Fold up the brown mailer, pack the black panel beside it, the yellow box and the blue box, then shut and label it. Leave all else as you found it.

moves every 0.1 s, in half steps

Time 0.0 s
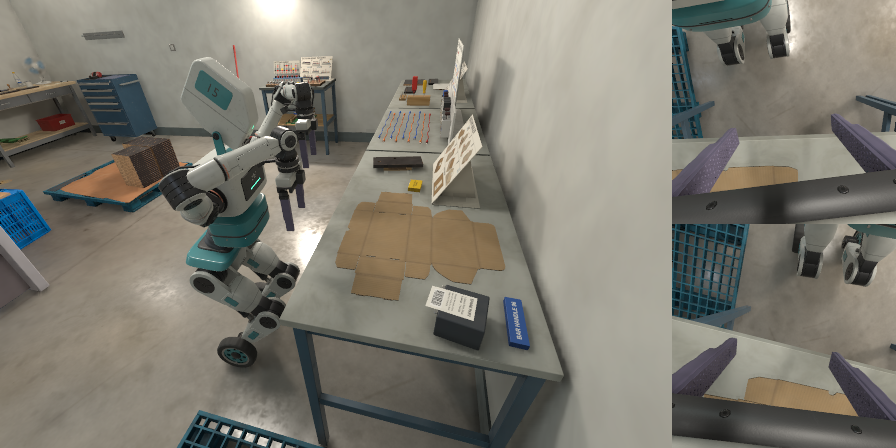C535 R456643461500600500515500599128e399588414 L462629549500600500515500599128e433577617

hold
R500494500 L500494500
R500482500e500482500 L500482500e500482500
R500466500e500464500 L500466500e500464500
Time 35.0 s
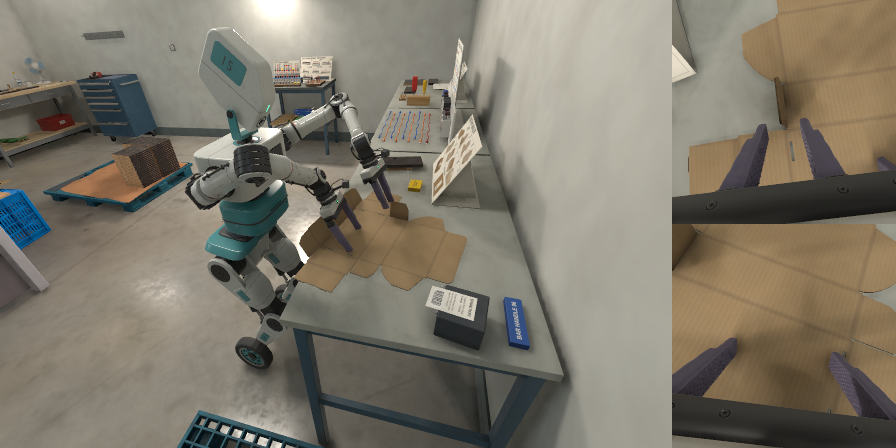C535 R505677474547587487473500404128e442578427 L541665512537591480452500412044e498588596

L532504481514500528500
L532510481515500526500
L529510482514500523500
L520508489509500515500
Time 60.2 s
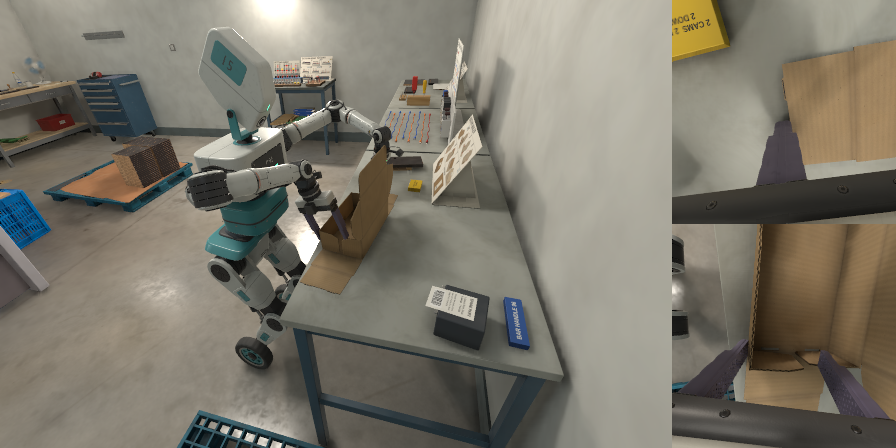C535 R486665461532595498585470457097e422584403 L538678565500600501459501409000e490599620

L498472488
L496464483
L494456478
L490452472
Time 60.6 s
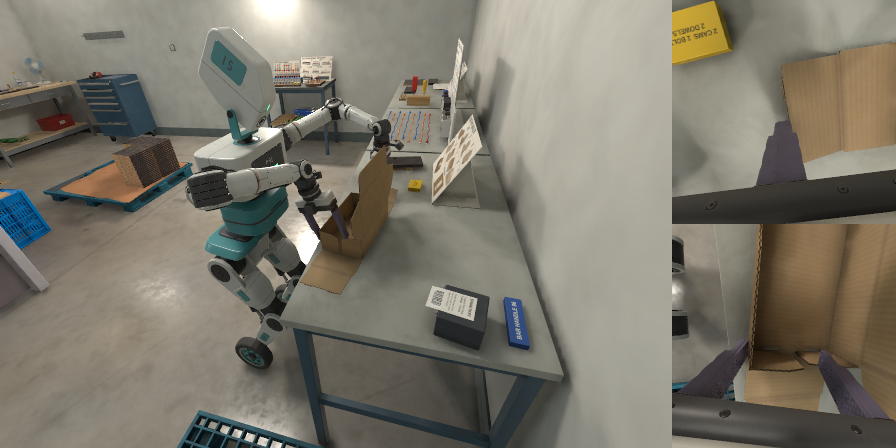C535 R486665461532595498585470457097e422584403 L537670562500600501459501409000e490596619

L487456464497500503500e498474488
L487464455492500503500e502480486
L486482446482500507500
L488500438470500513500
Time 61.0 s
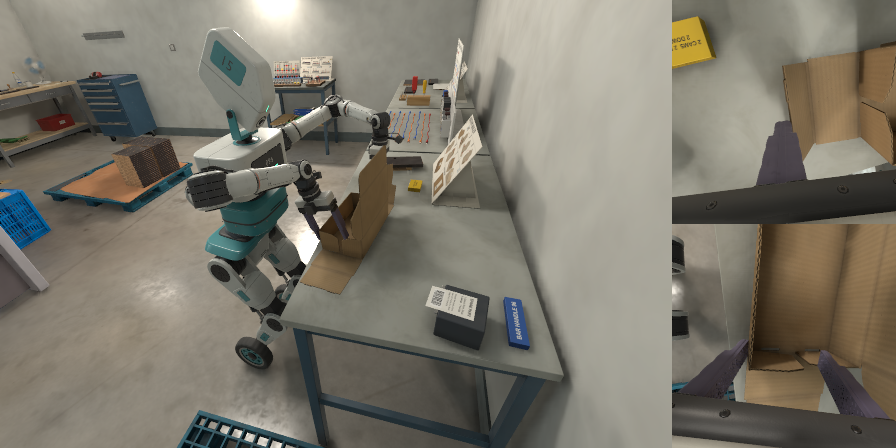C535 R486665461532595498585470457097e422584403 L534663553497600492459491409000e490593617

L488516447466500518500
L488520458465500515500
L491532470470500513500
L495542481477500512500
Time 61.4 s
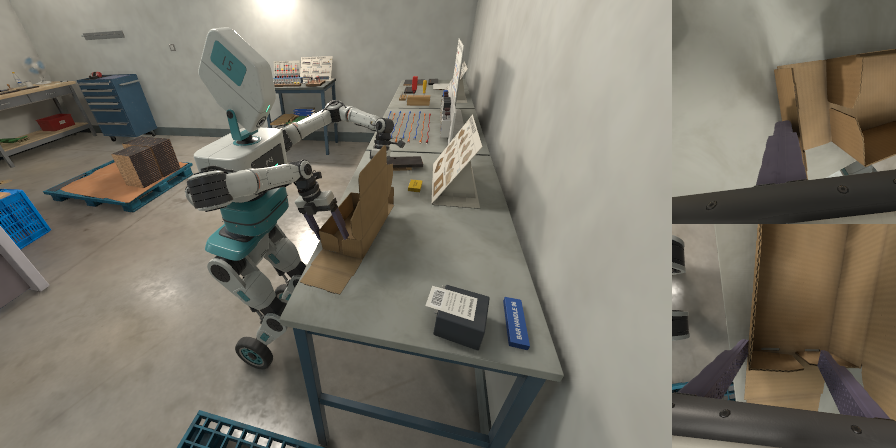C535 R486665461532595498585470457097e422584403 L532668546486594469461466414000e490600620

L499548493
L503546499497500501500
L503538499503500499500
L500530496
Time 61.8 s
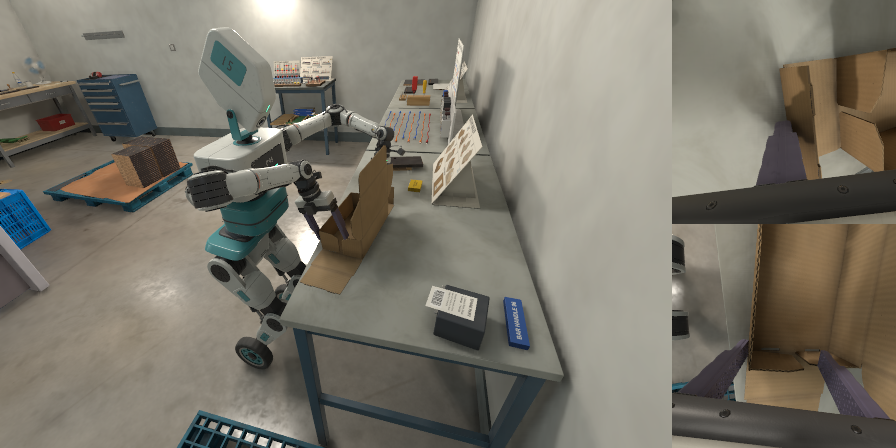C535 R486665461532595498585470457097e422584403 L532676546485593467462464415000e490604622

L498520490504500500500
L497512488
L495502487
L495494487499502502500
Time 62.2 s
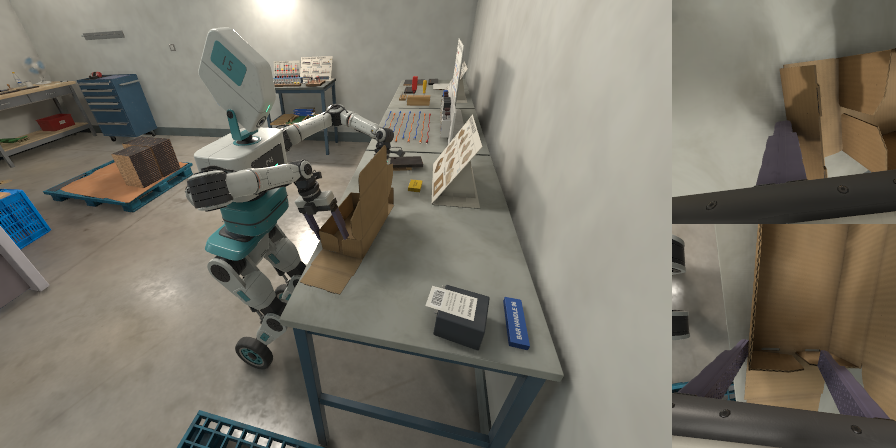C535 R486665462532595498585470457097e422584403 L532676545486594468462465414000e491604621

L495480487495502502500
L494468484491500505500e497488501
L494466480488500508500
L492466477483502508500
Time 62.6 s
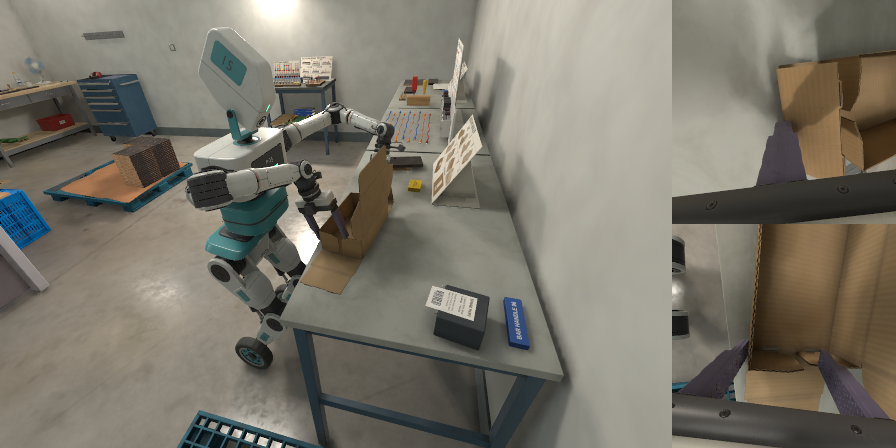C535 R486665462532595498586470458097e422584403 L530669543483591462463458417000e490602622

L491468474481500509500
L489470471478500510500
L488472467476500509500
L488474462474502510500
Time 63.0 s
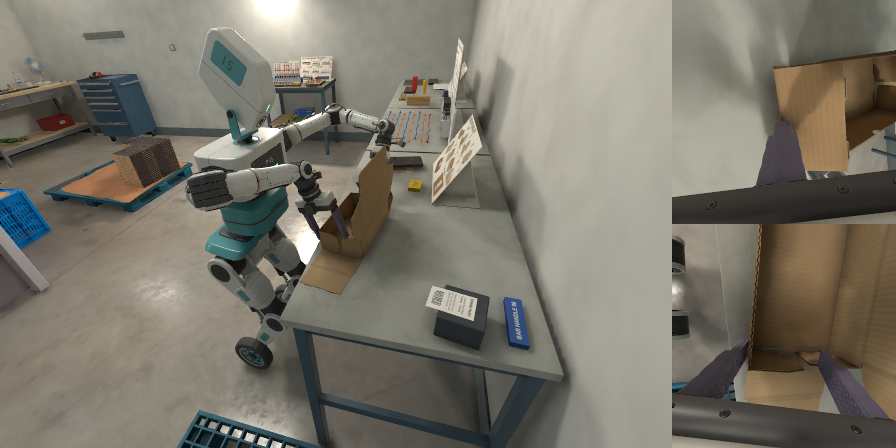C535 R486665462532595498586470458097e422584403 L528662537477582447466442426000e489604624

L489478456469502511500
L488480451466502507500
L484486447467500505500
L479492447471500502500
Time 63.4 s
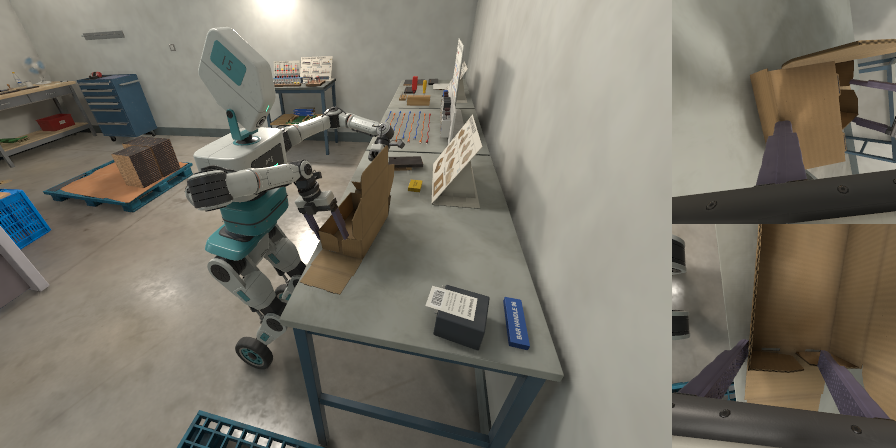C535 R486665462532595498586470458097e422584403 L524656528472565429469424443000e488608626

L485502465483500499500
L494508484
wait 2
L503502497500500500500
hold
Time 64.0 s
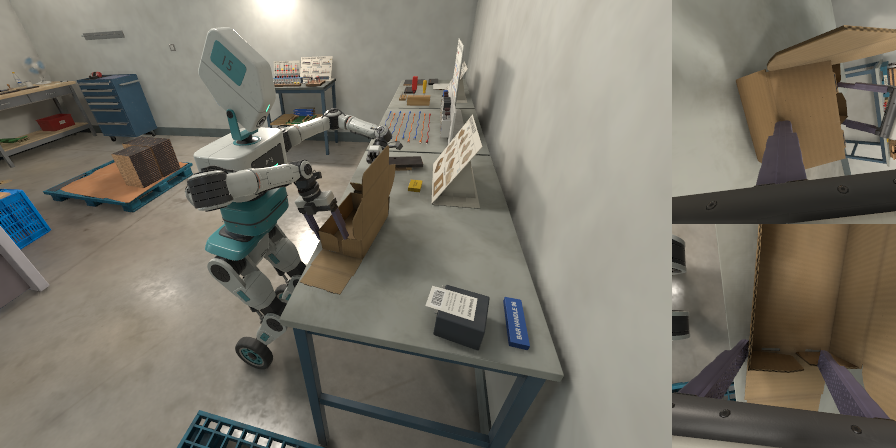C535 R486665462532595498586470458097e422584403 L523656525473561425468421447000e487610627

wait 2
R484540502509502519494 L503504499502500501540
L503504499502500501540
L503502497500500500540
L503502497500500500540
L503504497500500500540
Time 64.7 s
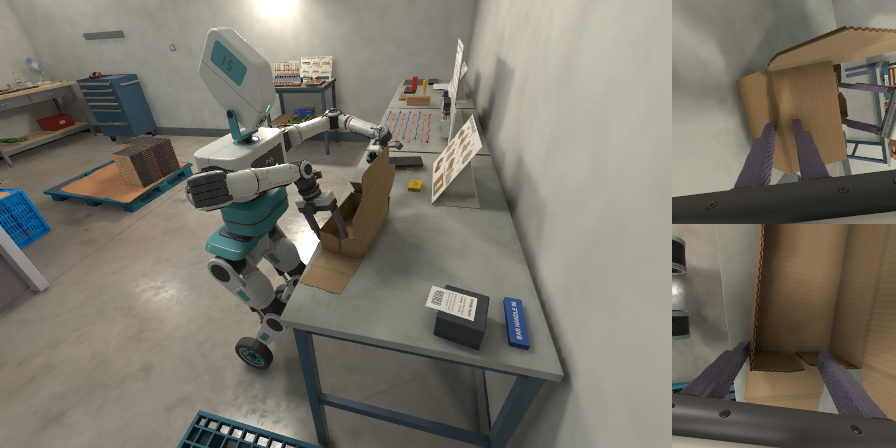C535 R486665462531595498586471458092e422584403 L523656525473561426468421447036e487610627

L502502496500500500538
R485540500
R487540499508502517500 L503502499
L499504493505500498500
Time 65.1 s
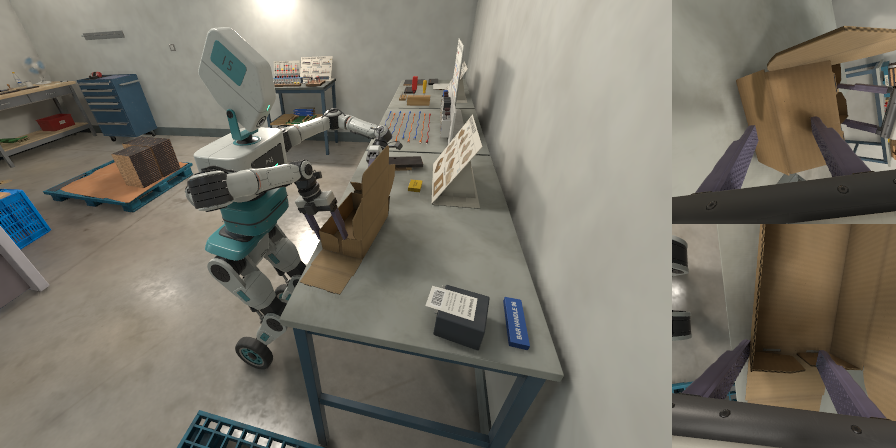C535 R486665462531595499586471458092e422584403 L523656525473561425468421447074e487610627

R488542497 L486506472515500487500
R502510501 L477504462521502476500
L480502470523504473500
L491506481523504473500
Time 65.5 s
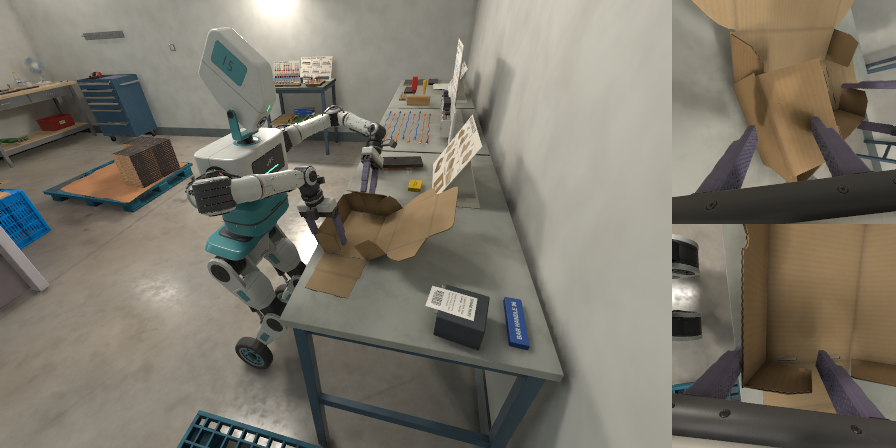C535 R484670462525597501587478456091e423587403 L519656518482574435457435438074e489605624

L498508488525506474500
L501510494526510474500
L502516496529510478500
L503522499531510479500e517462455
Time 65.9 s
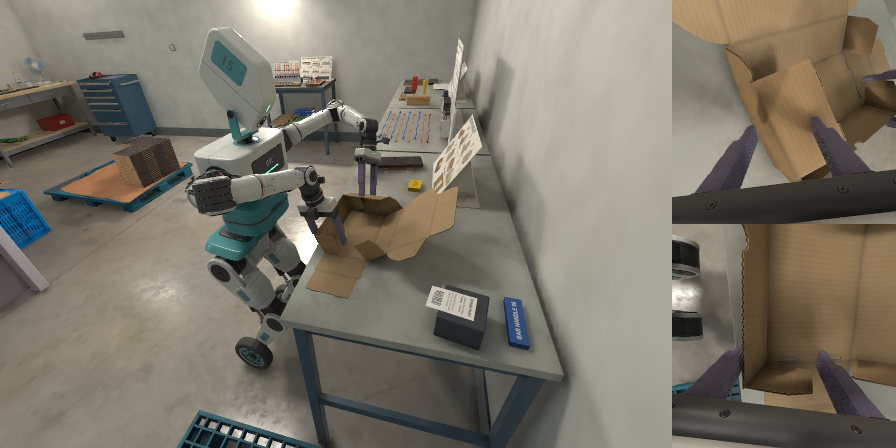C535 R484670462524597502587479456091e424587403 L519656516495587450442457431075e491598618

L502526501531512479500e514458452
L505532504534512478500e515464450
L506538507536510478500e515468445
L507542509538510477500
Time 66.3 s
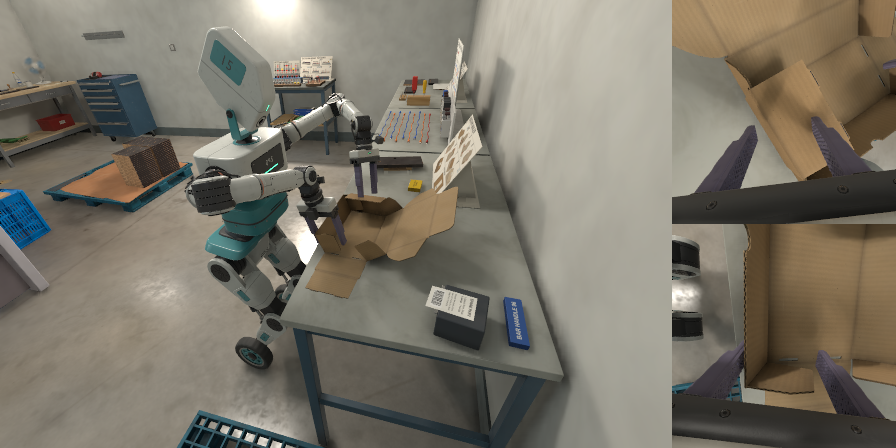C535 R484670462524597502587479456091e424587403 L520654515506594466432479430075e494589609

L508548512541510476500
L509552515542510474500
L510558517542512474500
L513562521544512473500
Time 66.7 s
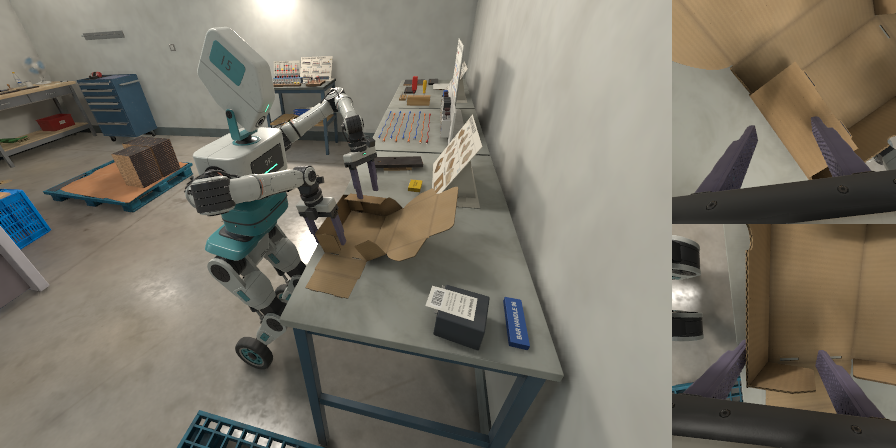C535 R484670462525597501587479456091e424587403 L520653513520597483425503434075e494582599

L515564526545510472500
L517568531545512472500
L508508501495498507500
hold
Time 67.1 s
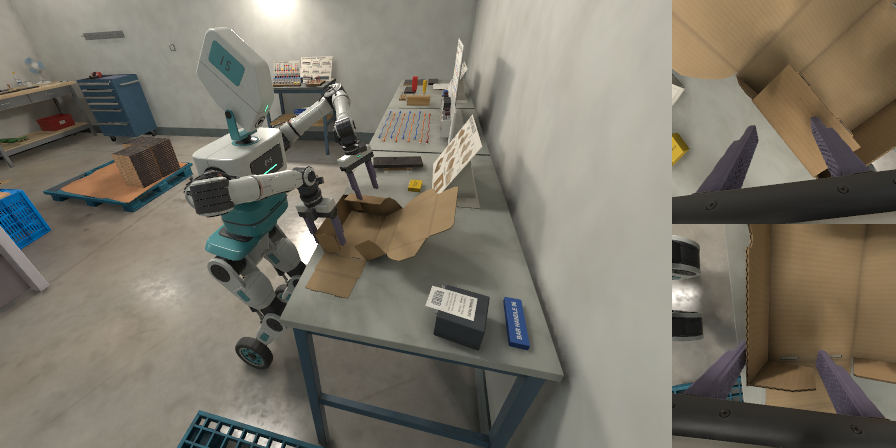C535 R484671461524597502587479456091e423587403 L520652513524597490423513437074e494579594

hold
hold
hold
L500508504
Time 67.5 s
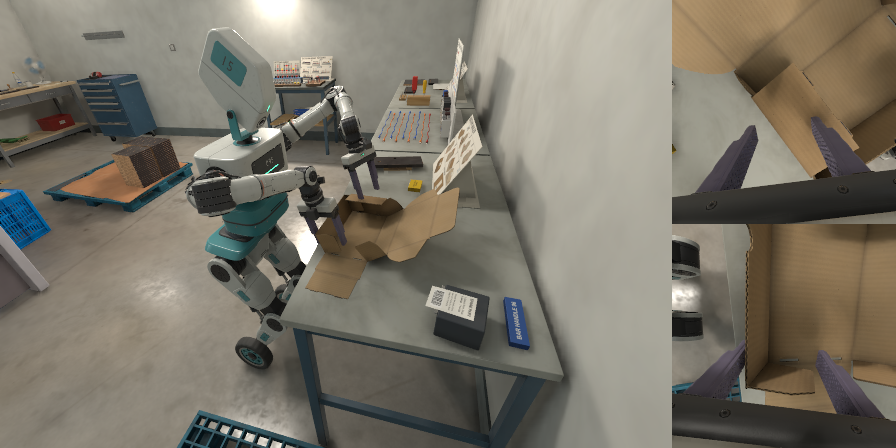C535 R484670462524597502587479456091e423587403 L521652513524596488424511436074e494580595

R499492502
R497450501
R498410499
R503400493
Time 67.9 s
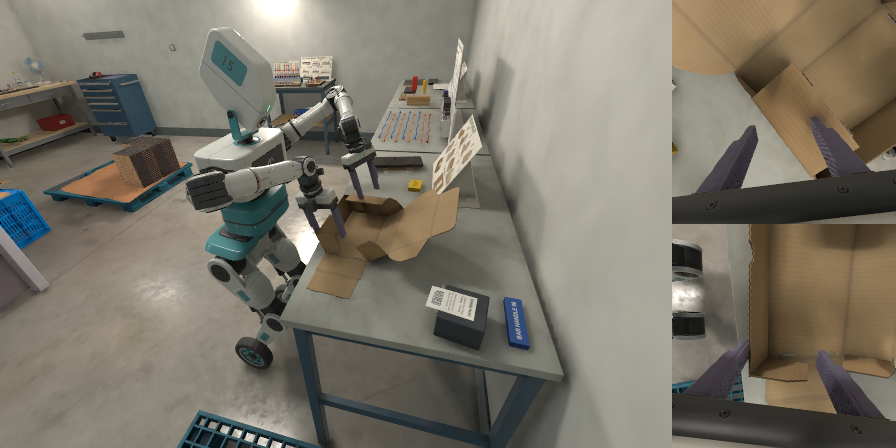C535 R484659462524597502587479456091e421583403 L521652513525596488424512436074e494579595

R512412488500504500500e483468508
R522446484502518501500e495476511
R528478481506532502500e507486514
R528498481507548503500
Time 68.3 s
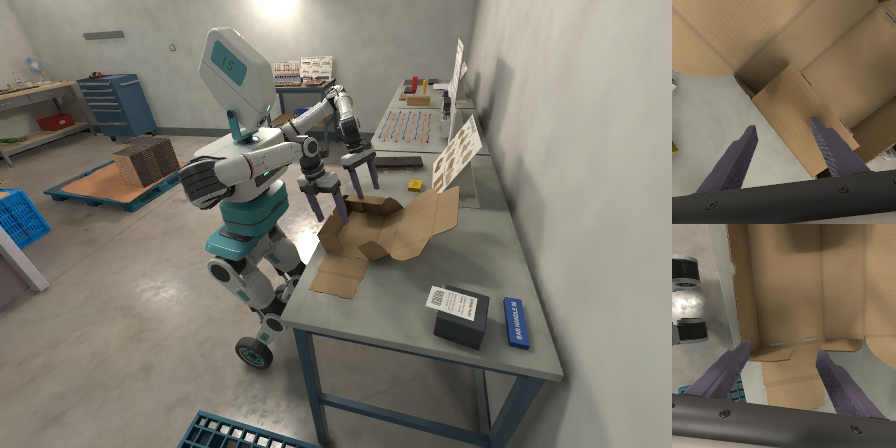C535 R488646458524597501581481444091e419578405 L521652513525596488424512436074e494579595

R527504483507558503500
R528508481507560503500
R531508479508560501500
R534508478510560502500
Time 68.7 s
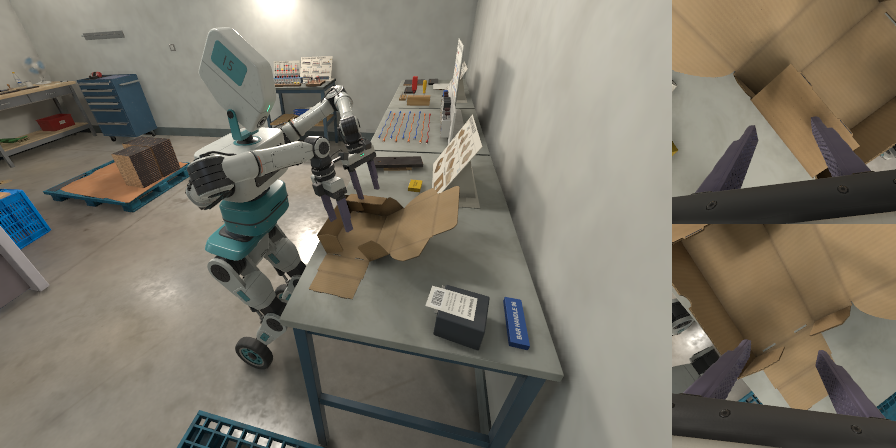C535 R494647454521598497548487413091e423577408 L521652513525596488424512436074e494579595

R533508479510560502500
R535508480508560501500e520494520
R532508481508560501500e522494520
R529506482508560501500e521498518
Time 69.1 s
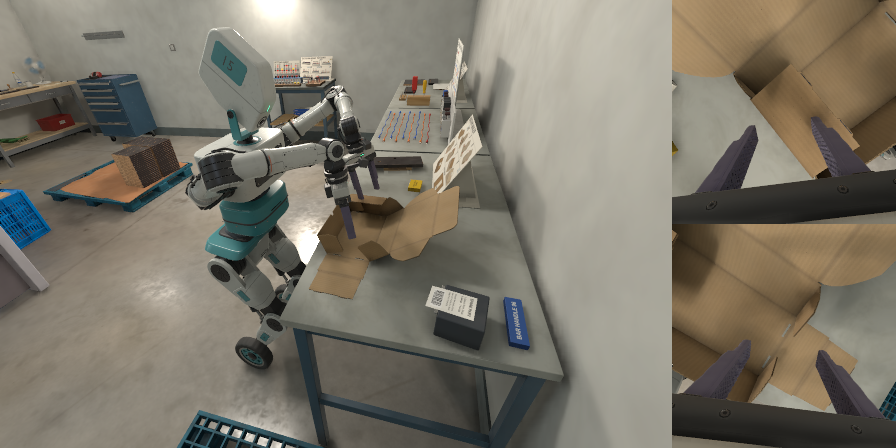C535 R502649450517599495503495400091e428576412 L521652513525596488424512436074e494579595

R527510483508556501500e520500515
R529518484506548501500
R529530484504536502500
R525550487502518501500
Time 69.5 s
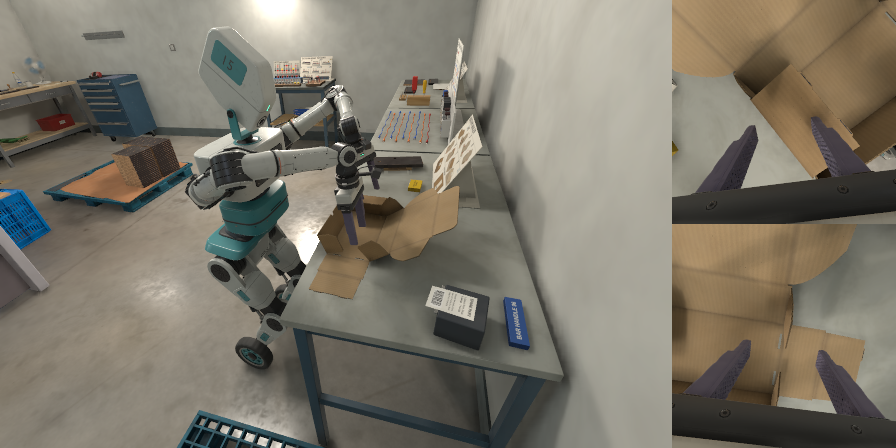C535 R508653446513599495466499406091e433578415 L521652513525596489424512436074e494579595

R519564491
R511558496
R505542498
R503522499
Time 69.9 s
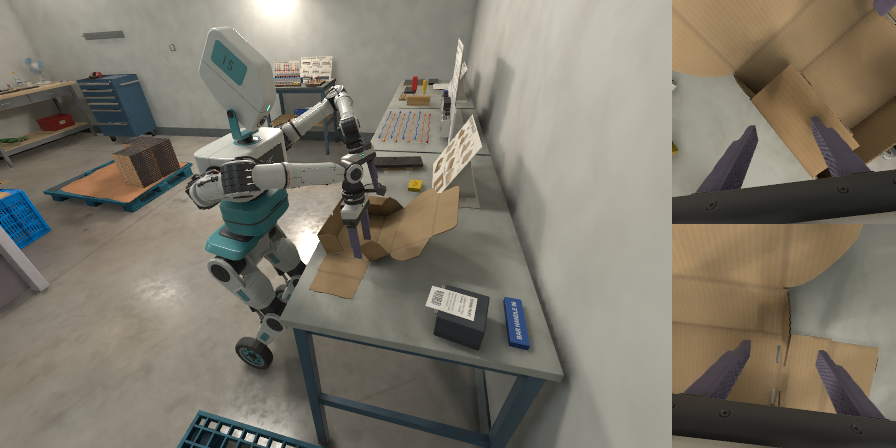C535 R511665445513599495464499407091e436583415 L521652513525596489424512437074e494579595

hold
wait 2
R500500500
hold
R497498501
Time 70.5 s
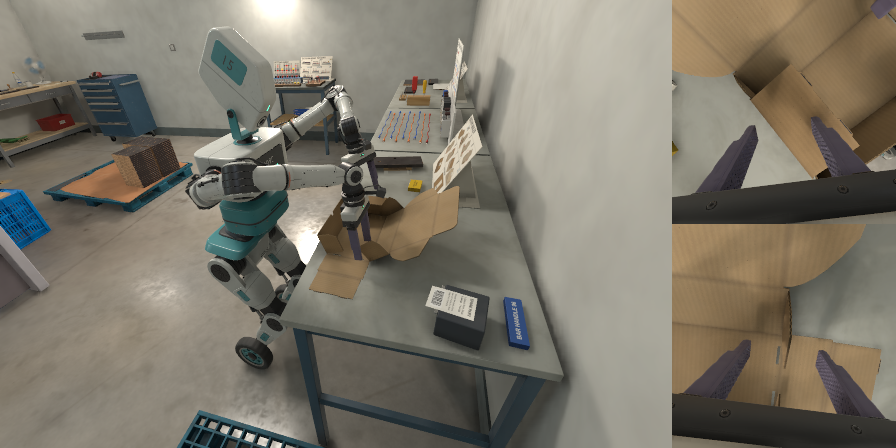C535 R511666445513599495465500406091e436584415 L521652513525596489424512437074e494579595

R496498500
hold
hold
hold
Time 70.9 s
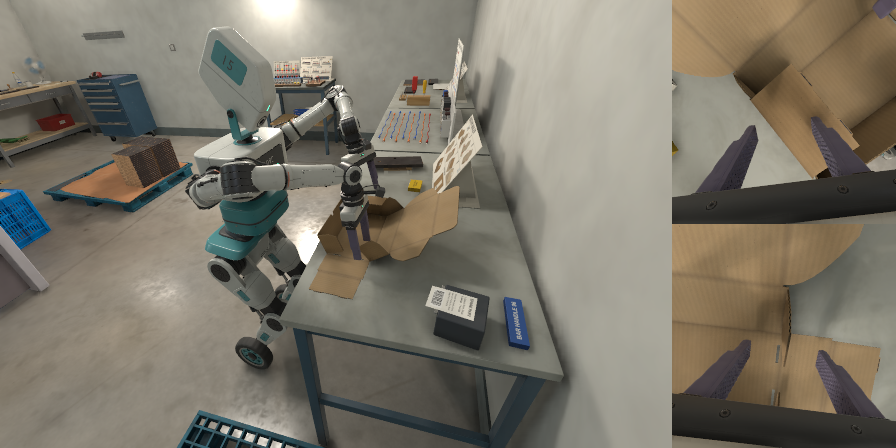C535 R510665445513599495465500406091e436583415 L521652513525596489424512437074e494579595

R508500501502498501495
R515500500502496501500
R511502500500496500500
R504502502
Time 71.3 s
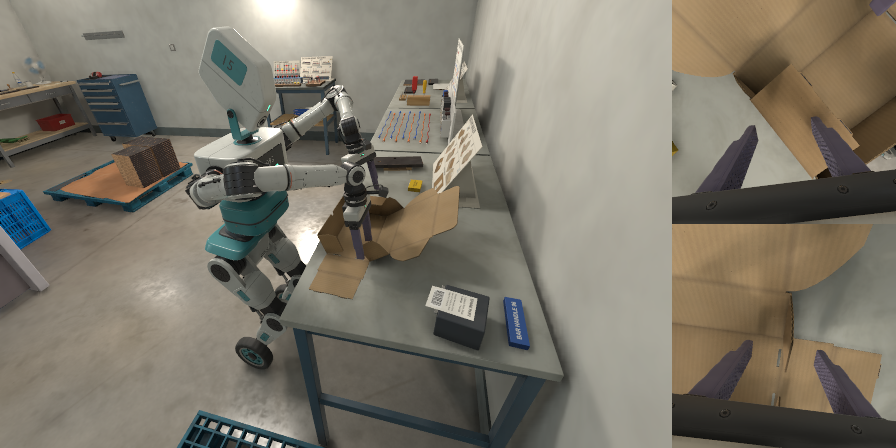C535 R512666445513599496467500406086e437584415 L521652513525596489424512437074e494579595

R502500501500500500495
hold
R500500500500500500495
hold
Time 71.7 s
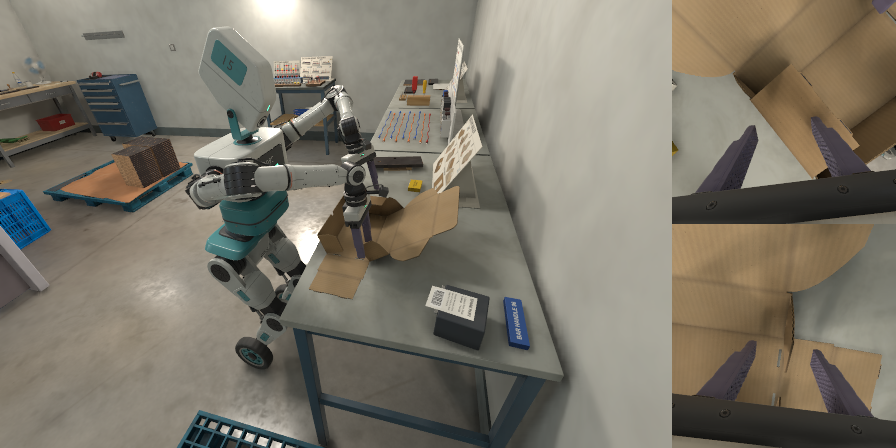C535 R512665445513599496467500406076e437584415 L521652513525596489424512437074e494579595

R500500500500500500495
hold
R501500498500500500495
hold
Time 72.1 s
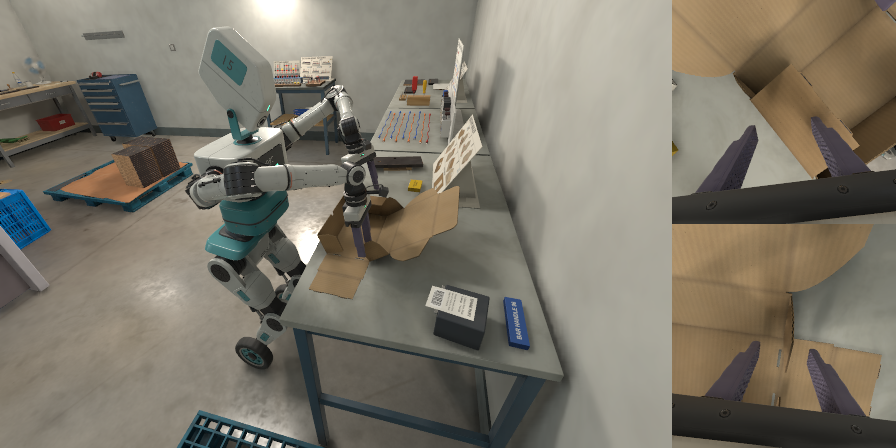C535 R512665445513599496467500406066e437584415 L521652513525596489424512437074e494579595

R500502500500500500495
hold
R500500500500500500495
hold
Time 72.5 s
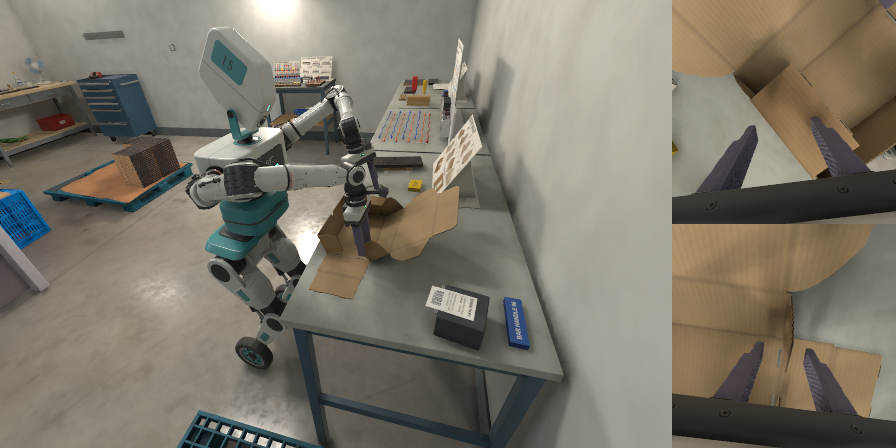C535 R512666445513599496467500406056e437584415 L521652513525596489424512437074e494579595

R500500500500500500495
hold
R500500500500500500495
hold
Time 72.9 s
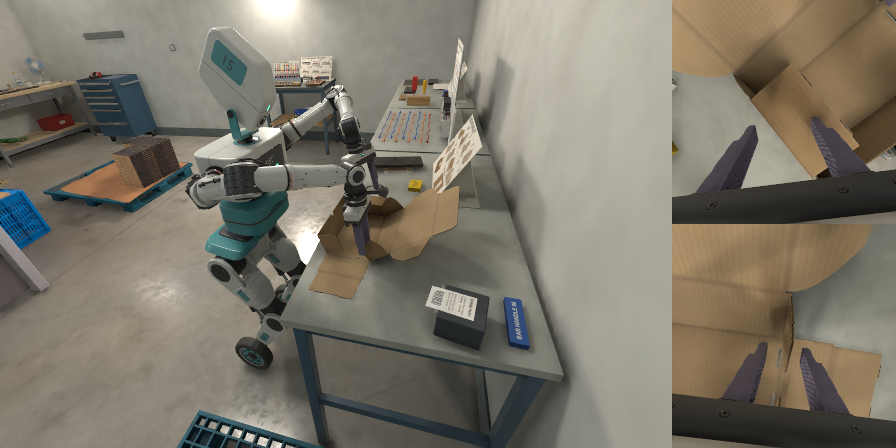C535 R512666445513599496467500406046e437584415 L521652513525596489424512437074e494579595

R500500500500500500495
hold
R500500500500500500495
hold
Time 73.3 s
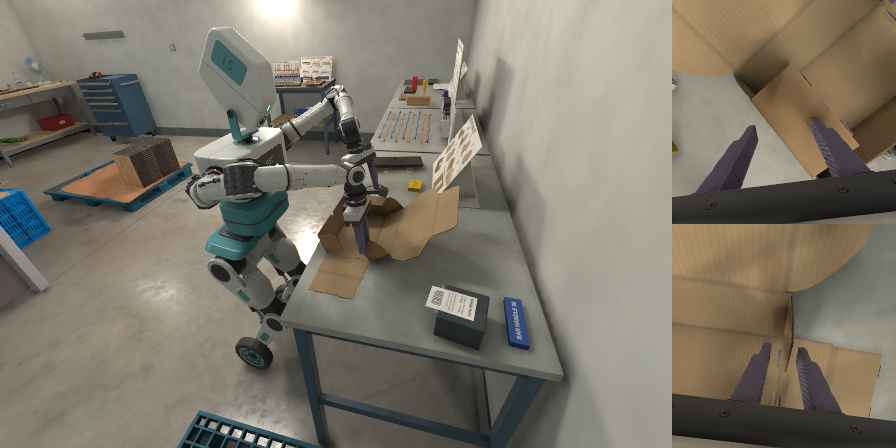C535 R512666445513599496467500406036e437584415 L521652513525596489424512437074e494579595

R500500500500500500495
hold
R502500501500500500495
hold
